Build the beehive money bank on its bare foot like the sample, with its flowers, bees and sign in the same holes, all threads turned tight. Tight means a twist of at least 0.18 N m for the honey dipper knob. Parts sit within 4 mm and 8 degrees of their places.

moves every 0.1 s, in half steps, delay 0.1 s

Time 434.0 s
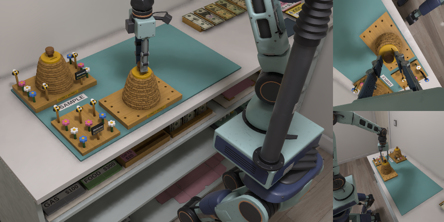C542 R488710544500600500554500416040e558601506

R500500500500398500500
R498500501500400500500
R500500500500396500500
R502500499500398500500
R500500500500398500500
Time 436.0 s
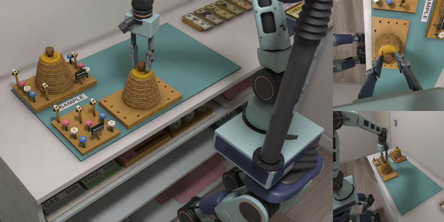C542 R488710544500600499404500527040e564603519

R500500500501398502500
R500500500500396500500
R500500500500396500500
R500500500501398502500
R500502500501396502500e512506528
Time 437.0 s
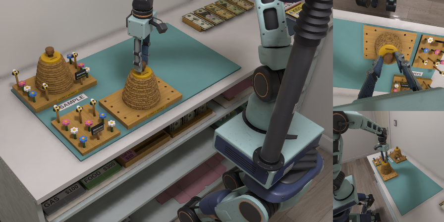C542 R488710544500600500460500408040e567605528

hold
hold
hold
hold
hold
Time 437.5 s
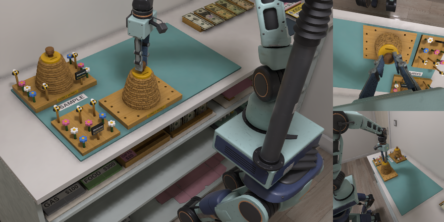C542 R488710544500600500460500408028e567605527

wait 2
R500500500500544500500
R500500500500586500500
R501500502500604500500
R501500502500602500500
R501500502500602500500
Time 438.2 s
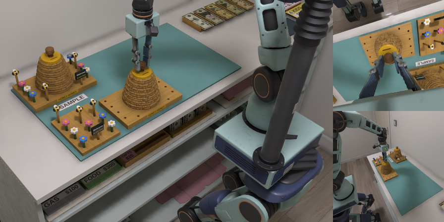C542 R488710544500600500415500448028e566603523

R501500502500602500500
R501500502500604500500
R501500502499604498500
R501500502498602501500
R501500502500604500500
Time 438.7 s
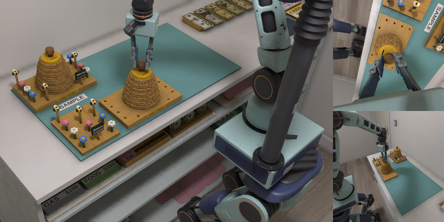C542 R488710544500600500408500540028e564602518

R501500502499604498500
R501500502499602498500
R501500502499604498500
R501500502499602498500
R501500502499604498500
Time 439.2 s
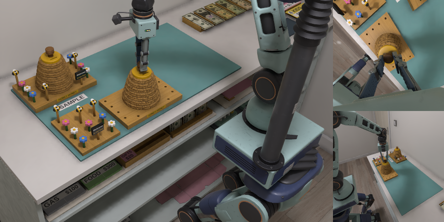C542 R488710544500600500481500598028e562602514

R501500502499604498500
R501500502500604500500
R501500502498604501500
R501500502498606501500
R500500500500602500500
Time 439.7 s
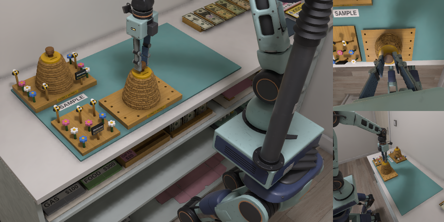C542 R488710544500600500570500571028e560601511

R500500500500604500500
R500500500500602500500
R500500500500602500500
R500500500498602501500
R500500500498602501500
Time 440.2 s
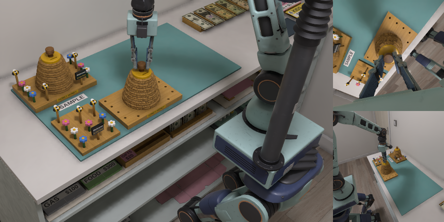C542 R488710544500600500599500483028e559601508

R500500500500604500500
R500500500500604500500
R500500500500604500500
R501500502500602500500
R499500503499604498500
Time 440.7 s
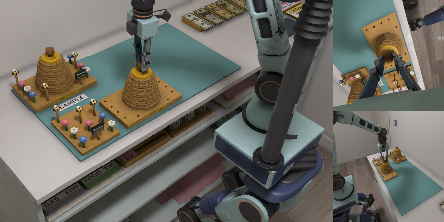C542 R488710544499600500541500409028e557601505

R499500503499600498500
R501500502500596500500
R501500502500560500500
R499500503500524500500
hold
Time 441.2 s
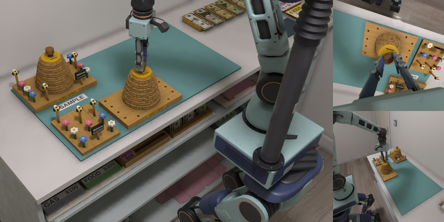C542 R488710544500600500468500405028e556602504

hold
R501500502500498500512
hold
hold
hold
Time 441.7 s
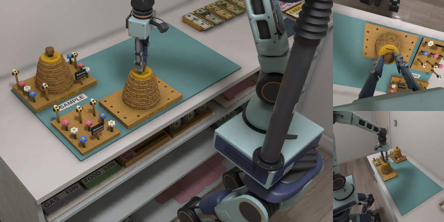C542 R488710544500600500468500405040e556602504

R499500498500492500500
R500500500500456500500
R500500500500420500500
R500500500500400500500
R500500500500396500500
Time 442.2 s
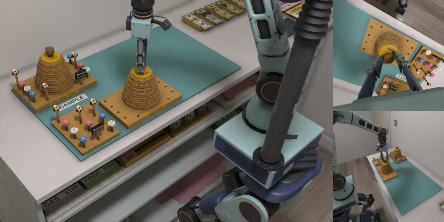C542 R488710544500600500508500400040e557601505

R500500500500396500500
R500500500500398500500
R500500500500400500500
R500500500500396500500
R499500498500396500500
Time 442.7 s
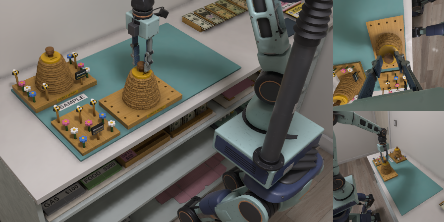C542 R488710544500600500587500450040e558601508

R499500498500396500500
R500500500500396500500
R501500502500396500500
R500500500500396500500
R500500500500398500500
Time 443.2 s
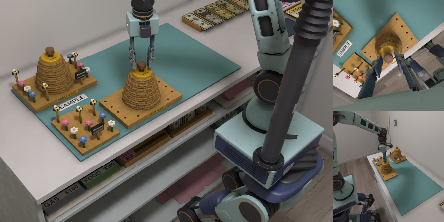C542 R488710544500600500590500544040e560601510

R500500500500400500500e508502518
R500500500500398500500
R501500502500396500500
R500500500500398500500
R500500500500398500500
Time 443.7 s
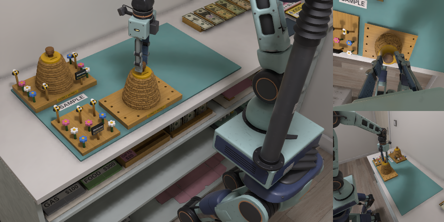C542 R488710544500600500515500599040e562602514

R500500500500398500500
R500500500500396500500
R500500500500398500500
R500500500500400500500
R500500500500398500500
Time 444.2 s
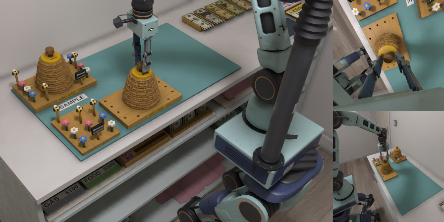C542 R488710544500600500427500568040e563602518

R500500500500398500500
R500500500501398502500
R500500500501398502500
R500500500500398500500
R500500500500396500500
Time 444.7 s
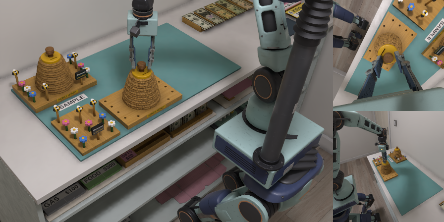C542 R488710544500600500402500478040e565603522

R500502500500398500500
R499500498500398500500
R499500498500404500500
R500500500500442500500
R500500500500480500500
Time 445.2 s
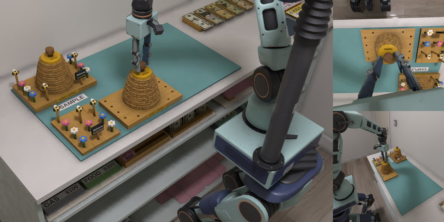C542 R488710544500600500457500410040e567605527

R500500500
R500500500500500500477
hold
hold
hold
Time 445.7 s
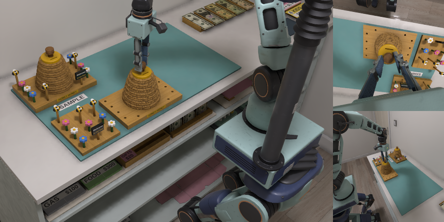C542 R488710544500600500461500408029e567605527

hold
hold
hold
hold
R500500500500544500500
R500502500500586500500
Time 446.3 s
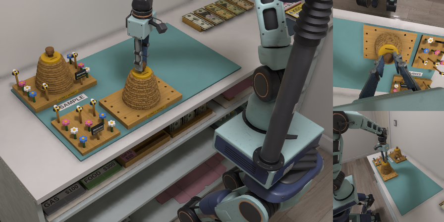C542 R488710544500600500449500414028e567605526

R500502500500602500500
R500500500500602500500
R500500500500604500500
R500500500500602500500
R500500500500602500500
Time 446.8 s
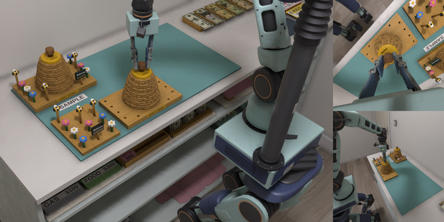C542 R488710544500600500400500492028e564603520

R500500500500604500500
R500500500500604500500
R500500500500604500500
R500500500500604500500
R500500500500602500500
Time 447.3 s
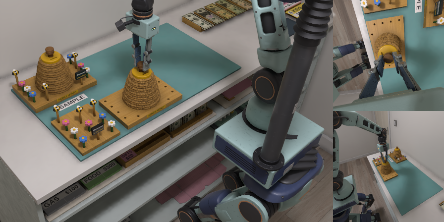C542 R488710544500600500437500578028e563602516

R500500500500604500500
R500500500500604500500
R500500500498602501500
R500500500498604501500
R500500500499602498500
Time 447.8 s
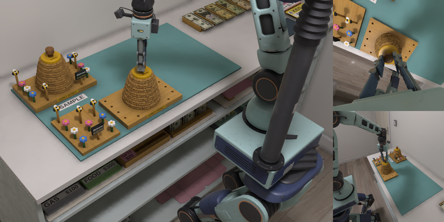C542 R488710544500600500529500596028e561602513

R501500502499602498500
R501500502498602501500
R501500502500604500500
R501500502500602500500
R501500502500604500500
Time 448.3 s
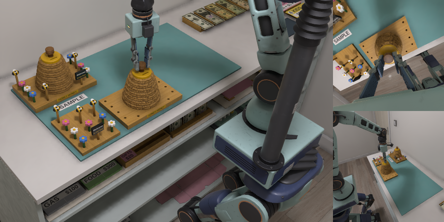C542 R488710544500600500595500531028e559602510

R501500502500604500500
R501500502500602500500
R501500502500602500500
R501500502500604500500
R501500502500602500500
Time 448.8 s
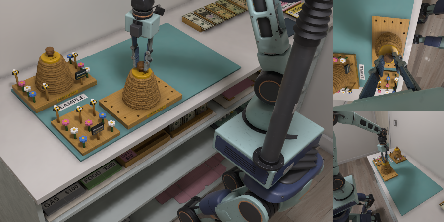C542 R488710544500600499578500438028e558601507

R501500502500602500500
R501500502500604500500
R501500502499602498500
R501500502499604498500
R501500502499598498500
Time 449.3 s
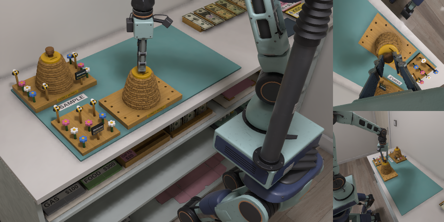C542 R488710544500600500493500400028e556602504

R501500502500558500500
R501500502500522500500
hold
hold
R501500502500500500512
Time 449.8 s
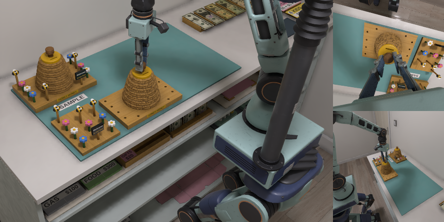C542 R488710544499600500467500406028e556602503

hold
hold
hold
R499500498500492500500
R499500498500456500500
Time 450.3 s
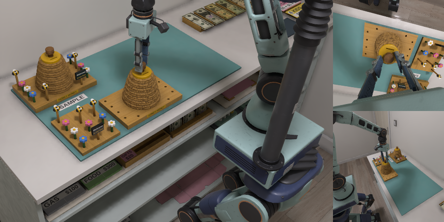C542 R488710544499600500469500405040e556602504

R500500500500418500500
R500500500500402500500
R500500500500402500500
R499500498500400500500
R500500500500398500500
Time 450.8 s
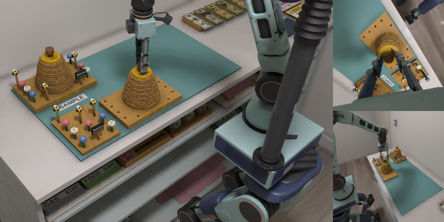C542 R488710544500600500552500415040e557602506

R500500500500400500500
R500500500500400500500
R500500500500398500500
R500502500500406500500
R500502500500442500500
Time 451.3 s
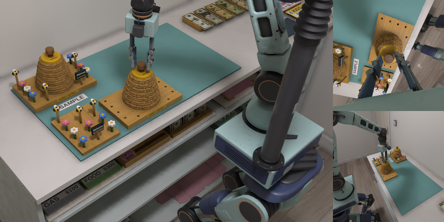C542 R488710544500600500600500491040e558602509

hold
hold
R500500500500500500478
hold
hold
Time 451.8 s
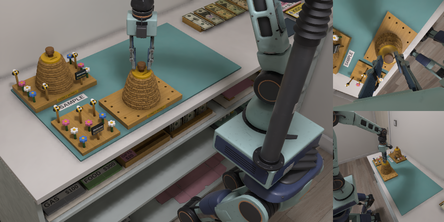C542 R488711544500600500600500501029e558602509

hold
hold
hold
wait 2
R500500500500538500500
R500500500500576500500
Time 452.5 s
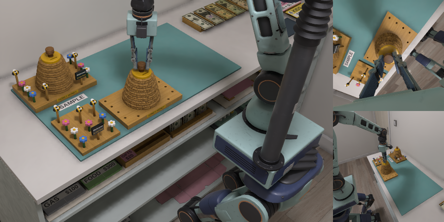C542 R488711544500600500600500497028e558602509

R500500500500590500500
R500500500500584500500e501500497
R500500500500552500500
R500498500500520500500
hold
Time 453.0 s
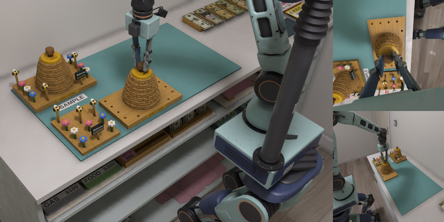C542 R488711544500600500578500438028e558602508

hold
hold
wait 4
R500496500500514500500
R500496500500528500500
R500496500500534500500
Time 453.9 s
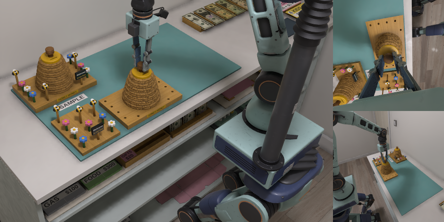C542 R488711544500600500572500430028e558602507

R500496500500532500500
R498496501500520500500
hold
hold
hold
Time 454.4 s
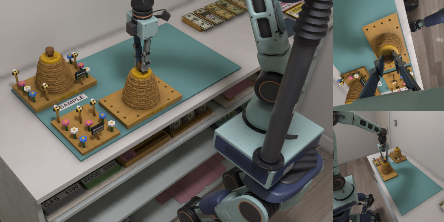C542 R488711544500600500560500420028e558602507

R500496500500510500500
R500496500500518500500
R502496499500520500500
R502496499500518500500
R502496499500512500500
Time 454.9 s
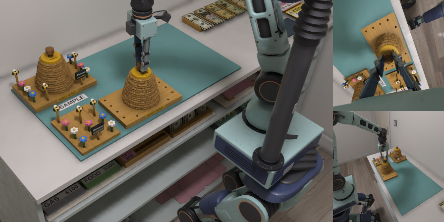C542 R488711544500600500550500413028e557602507

hold
hold
hold
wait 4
R502494499500510500500
R502494499500520500500
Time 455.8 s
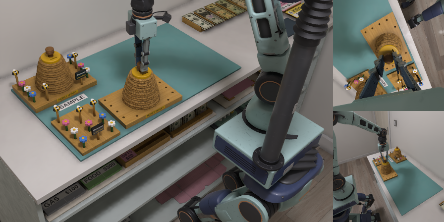C542 R488711544500600500546500411028e557602506

R500494500500524500500
R500494500500520500500
R500494500500512500500
hold
R500494500500502500500
